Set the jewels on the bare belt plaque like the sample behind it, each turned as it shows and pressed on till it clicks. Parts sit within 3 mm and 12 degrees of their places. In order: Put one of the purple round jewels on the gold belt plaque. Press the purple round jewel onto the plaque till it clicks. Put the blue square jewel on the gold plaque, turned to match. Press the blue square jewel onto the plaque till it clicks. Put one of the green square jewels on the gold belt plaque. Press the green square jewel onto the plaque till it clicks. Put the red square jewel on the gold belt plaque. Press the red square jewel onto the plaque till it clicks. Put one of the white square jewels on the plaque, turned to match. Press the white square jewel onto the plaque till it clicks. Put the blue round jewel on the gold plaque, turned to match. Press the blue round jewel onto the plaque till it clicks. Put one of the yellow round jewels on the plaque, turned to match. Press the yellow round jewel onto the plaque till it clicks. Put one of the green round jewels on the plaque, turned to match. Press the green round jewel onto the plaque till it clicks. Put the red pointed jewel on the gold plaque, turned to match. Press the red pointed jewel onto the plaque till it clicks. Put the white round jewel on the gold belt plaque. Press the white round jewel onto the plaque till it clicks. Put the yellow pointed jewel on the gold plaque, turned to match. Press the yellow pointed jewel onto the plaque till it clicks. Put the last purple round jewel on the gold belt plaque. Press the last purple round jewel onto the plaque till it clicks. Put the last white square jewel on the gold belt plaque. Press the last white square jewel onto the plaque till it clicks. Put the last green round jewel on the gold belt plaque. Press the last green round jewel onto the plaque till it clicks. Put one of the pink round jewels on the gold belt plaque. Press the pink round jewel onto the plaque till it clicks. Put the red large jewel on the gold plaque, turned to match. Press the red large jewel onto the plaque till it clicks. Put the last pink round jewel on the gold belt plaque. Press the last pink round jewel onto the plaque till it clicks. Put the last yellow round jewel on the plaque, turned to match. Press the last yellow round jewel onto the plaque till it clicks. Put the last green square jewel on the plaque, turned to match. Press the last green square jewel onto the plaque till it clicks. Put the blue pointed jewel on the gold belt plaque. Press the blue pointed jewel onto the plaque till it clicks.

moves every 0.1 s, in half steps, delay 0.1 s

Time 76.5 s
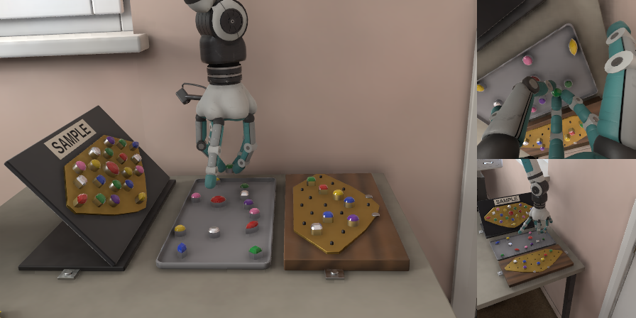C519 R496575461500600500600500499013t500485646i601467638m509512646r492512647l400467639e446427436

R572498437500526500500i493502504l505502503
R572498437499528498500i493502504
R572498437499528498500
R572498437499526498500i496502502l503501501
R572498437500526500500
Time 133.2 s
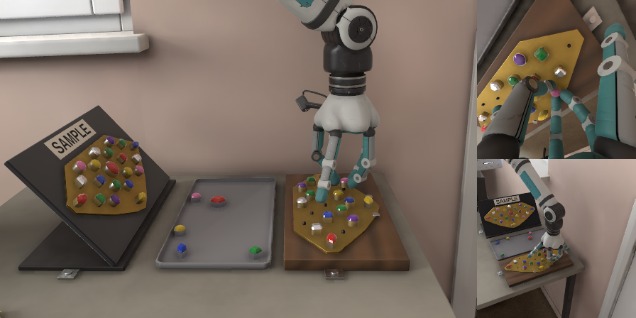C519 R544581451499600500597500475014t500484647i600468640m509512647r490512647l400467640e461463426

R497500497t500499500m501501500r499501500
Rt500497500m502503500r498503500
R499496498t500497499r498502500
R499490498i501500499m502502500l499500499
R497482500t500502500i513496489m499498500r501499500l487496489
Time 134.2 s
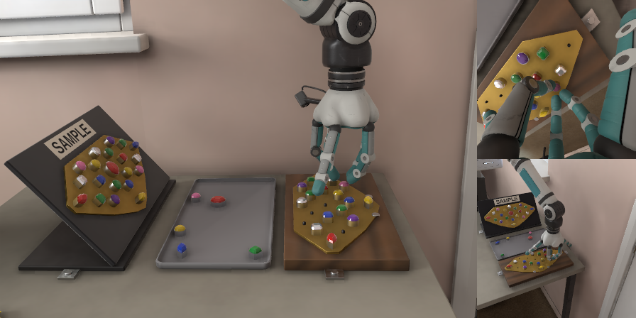C519 R544578450500600500597500475011t500485647i612464630m507510647r491511647l389464631e461460426

Rt500504498i498501502m497497498r503497498l499500499
Rt500502500i501500500m499500500r502498500l498499498
R499506498t500501500i500499500m499500500r501499500
R499516498t500502499i497501503m498498499r503497498l501500500
R497528497t500500501i500500499m499500500r501499499l499500499
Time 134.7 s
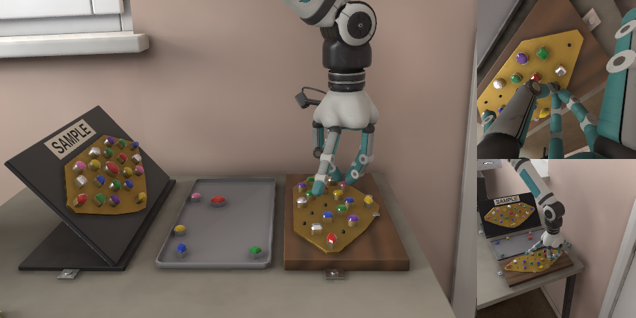C519 R544579450500600500597500475005t500490646i613463629m507508646r493509647l388463630e461461426

R497534497t500501500i500500499m498500499r502498499
R496532498t500503499i499500501m498499499r503497499l499500499
R497530497i498501502l502501502
Ri497501502l503501503
Ri497501502l503501502
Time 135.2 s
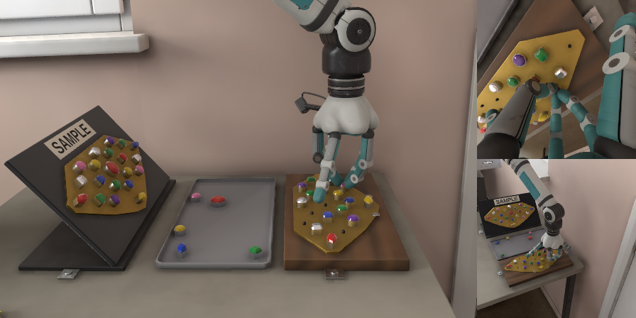C519 R544581450500600500597500475003t500490645i608465634m506507645r493507646l392465634e462465426

R496526498t500502499r502498499l501500501
R496502498t500501500i501500499m499500500r501499500l499500499
R493478498t500499500i503499498m500501500r500501500
R477470499500494500500l499500499
R453472498502488499500t500498500m501502500r499502500l498499499
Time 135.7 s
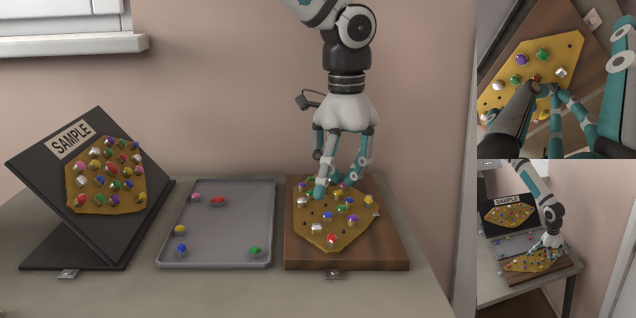C519 R544579451500600500597500476005t500489646i608465634m507507646r493508647l394466635e461462426

R422482499502482499500t500494501i502499498m503505501r497505500l496499497
R402492501500476500500t500491501i503499497m505508501r496508500l496498496
R395496502500474500500t500489501i503499497m506510501r494510500l497499497
R394498500500474500500t500492500i504499496m505509500r495508500l497499497
R392498499498474501500t500495500
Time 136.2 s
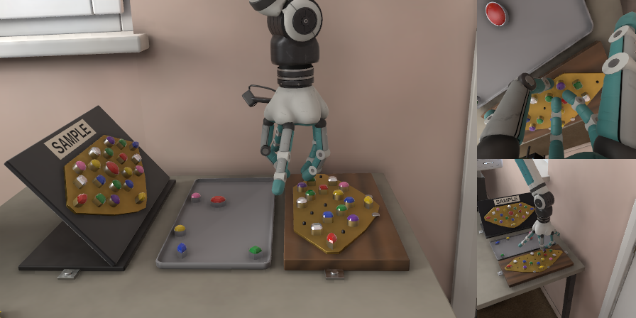C519 R521576451501600500600499496025t500478647i609465633m512516646r488517646l391465633e456440428

R392500499500474503500m502503500
R397506500501474502500l496499496
R402512501500474500500
R422516499498480501500
R446516499500488503500
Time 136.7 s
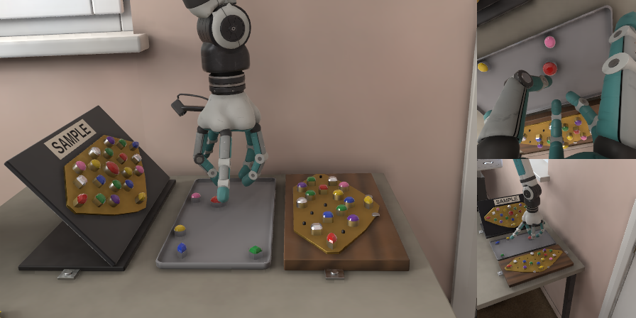C519 R494578452501600500598499520033t500475646i609465632m514520646r485520646l390465632e448427431

R473510500501494502500
hold
hold
hold
R496514498
R495528497
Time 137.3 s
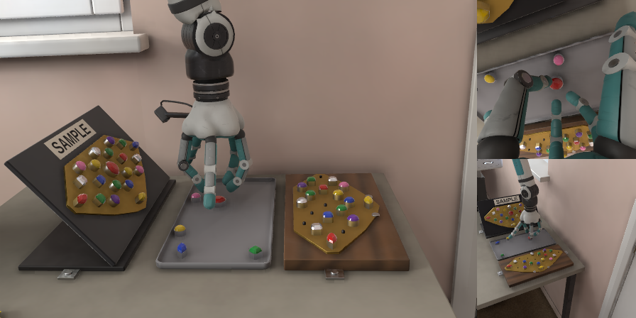C519 R489580452500600500597500524033t500475646i609465632m514520646r485520646l390465632e447426433

R496528498
R499520498t500502500m499499500r501499500l497499497
R499512498t500505500m497496500r503496500
R499506498
Rt500505500m497496500r503496500
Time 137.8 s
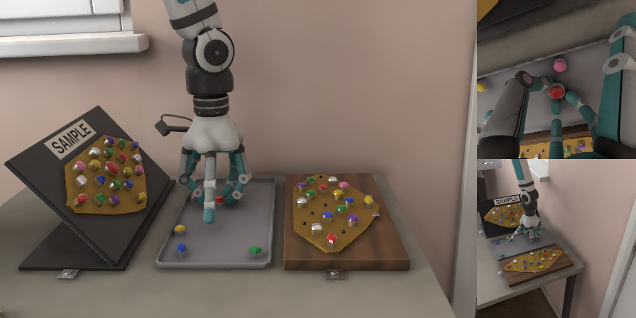C519 R488586452500600500597500524030t500477647i609465632m514519646r486519646l390465632e449431434

Rt500503500m497496500r503496500
Rt500501500m500499500r501500500
Rt500504498i503499497m498498498r502497498l498499498
R499496498t500508496i500499500m496496497r504495497l501500501
R500478497t500508495i496501503m496495496r504494496l505501504
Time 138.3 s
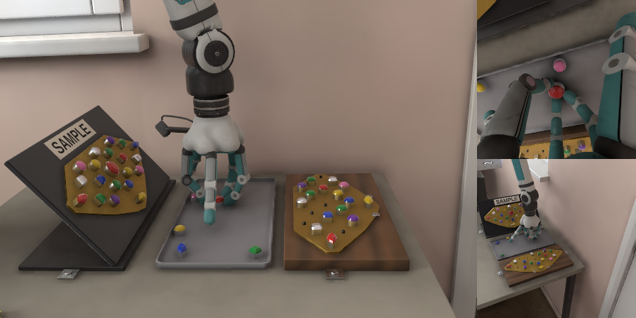C519 R488587452500600500597500524024t500480647i609465633m512516647r488517647l390464632e449431434

R506458495500496500500t500508496i494502505m496494497r504493496l507502505
R526446488500486500500i494502505l507502505
R549446481500478500500i494502505l506502504
R566464472500472500500i496501503l506502504
R574486469500466500500l506502504
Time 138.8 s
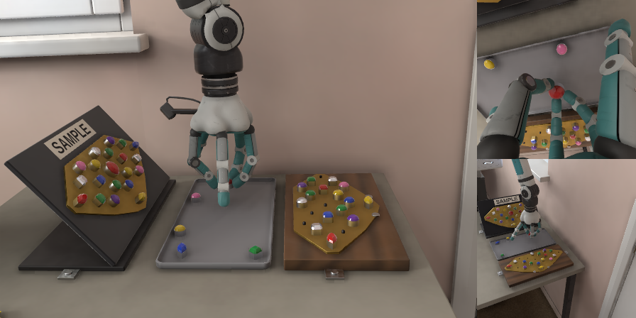C519 R494577450500600500594500533023t500481646i602467638m511515646r488516646l398467638e448425430

R576498468500464500500i499501501r504494497l507502504
R577498470499466498500
R574498469499466498500l505502503
R574498469500466500500
R576500468502466499500m495495497l503501502
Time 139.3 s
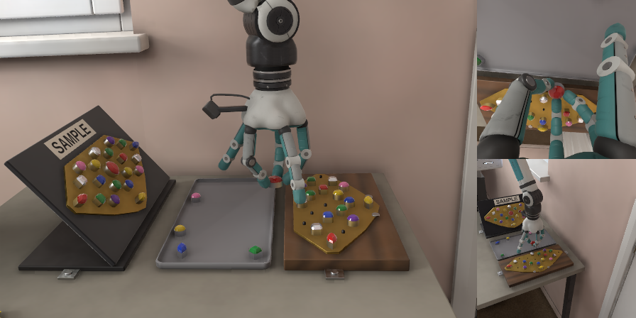C519 R515575441499600500579501561023t500481646i600468640m511515646r488516646l407469643e454433423

R573502471500466497500
R558502475499474498500
R538500483500482500500m496495497l500500499
R518498490
R505498496500498497500
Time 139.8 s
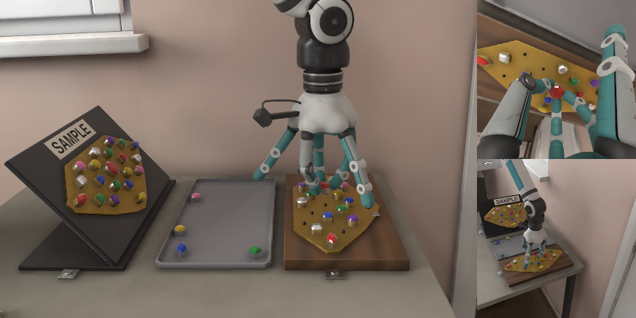C519 R532576435499600500560501580023t500481646i600468640m511515646r488516647l410471645e459444419

Rl501500500
hold
R497500500500500500500t500506498m497496498r503495498
R497514500t500502499m499499499r501498499l499500500
R499528498t500499500m500501500r500501500
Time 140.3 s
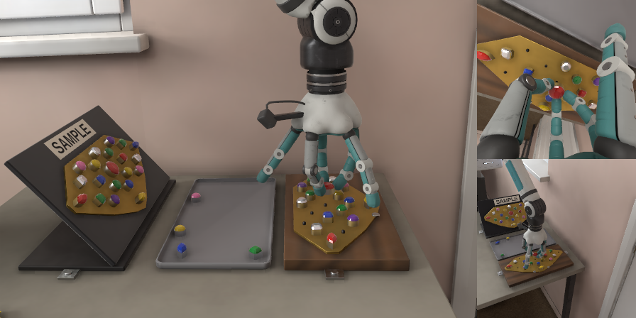C519 R533576434500600500559500581023t500481647i600468640m511515646r488516647l411471645e460444419

R499526498m500501500
R499516498m501501500r500501500
R499506498t500499500r499501500
Rt500497500m502502500r498502500
hold
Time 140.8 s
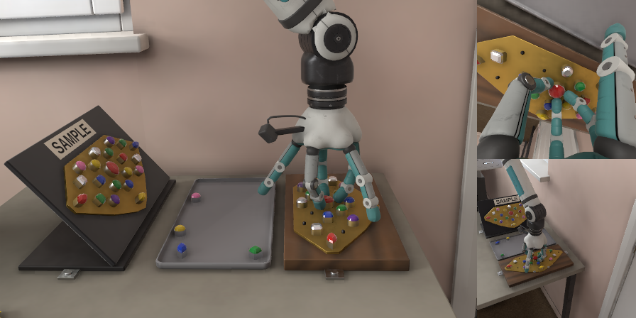C519 R533582434500600500559500581026t500479647i600468640m512517647r488518647l409471644e461449419

Ri504499497m502502500l493498496
R497490500i508497493l487496492
R497482500t500503500i512496489m499498500r502498500l479493485
R499478498t500506500m497496500r504495500
R497482497i509497492
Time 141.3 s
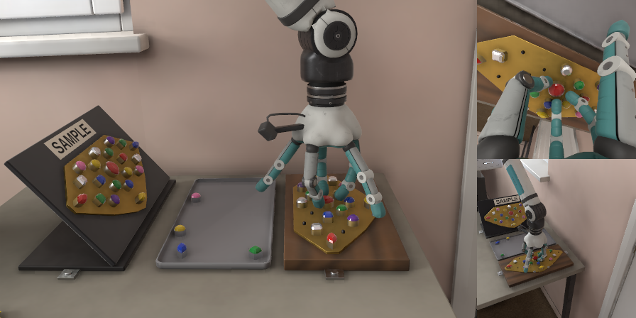C519 R533580434500600500559500581031t500477647i604466637m514519647r486519647l397467637e460447419

R497488497t500506500m497496500r504495500
Rt500505500m497496500r503495500
Rt500502499m499499499r501498499
Rt500505497i501499499m497496498r503495497l503501503
Rt500501500i503499497m498498500r501499500l499500500
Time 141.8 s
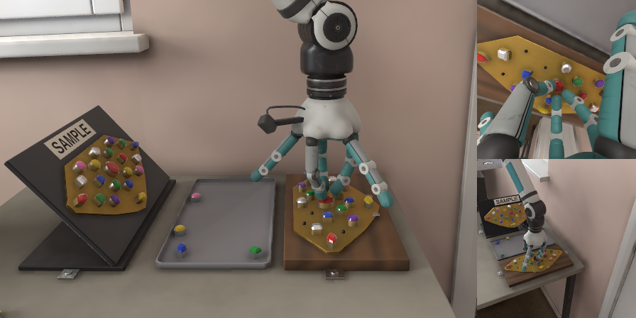C519 R533578434500600500559500581015t500485647i610464632m510513647r491512647l387463629e460445419

R499506498
R499516498l499500499
R497526500
R497530500
R497530497l497499497
